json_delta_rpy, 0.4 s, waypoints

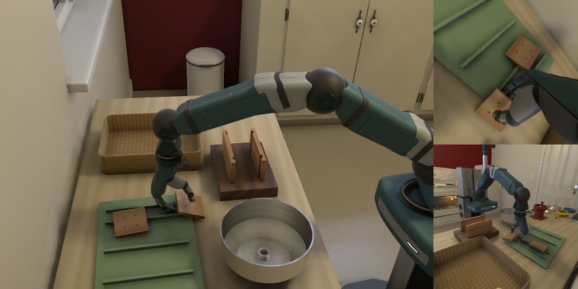R 636 -182 37, -57 4 -82, 82 -6 -58, 33, tips 15 23 124, 21 71 125, 4 71 125. Base. Camera 774 697 853, -20 -79 -58, -97 24 1

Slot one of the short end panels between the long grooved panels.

{"arm": {"position": {"x": 0.0, "y": 0.1, "z": -0.1}, "rotation": {"roll": -0.1, "pitch": 0.1, "yaw": 0.0}, "grip": 0.16, "thumb": {"thumb_x": 1.0, "thumb_y": 9.0, "thumb_z": 0.0}, "index": {"index_x": 0.7, "index_y": -13.4, "index_z": -2.5}, "middle": {"middle_x": -0.5, "middle_y": -6.0, "middle_z": 1.0}}}
